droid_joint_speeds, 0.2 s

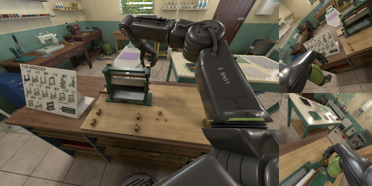R joints 120 22 -118 60 90 -113 120, 570 -284 276, 0 0 -100, -10 -100 0, 33, tips 14 23 124, 24 71 125, 6 71 125, -10 41 61, -22 40 56. L joints 132 82 -85 119 103 -94 26, 353 332 339, 0 0 -100, -97 26 0, 40, tips 14 -20 124, 24 -74 126, 7 -75 125, -10 -40 66, -22 -40 59. Torso joints 432. Base. Head -23 42. Camera 100 -31 528, 68 -29 -67, -39 -92 0

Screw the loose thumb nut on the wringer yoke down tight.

[0.36, 0.68, 0.02, 1.29, -0.40, 0.95, -1.22, 0.66, 0.000, 0.000, 0.000, 0.000, 0.000, 0.000, 0.000, 0.000, 0.000, 0.000, 0.000, 0.006, -0.001, 0.001, 0.007, 0.01, -0.01, 0.01, 0.00, 0.01, -0.01, 0.01, 0.58, 0.000, 0.000, 0.000, 0.000, 0.000, 0.000, 0.000, 0.000, 0.000, 0.000, 0.000, 0.000, 0.000, 0.000, 0.000, -0.004, 0.000, 0.000, 0.00, 0.00, 0.00]
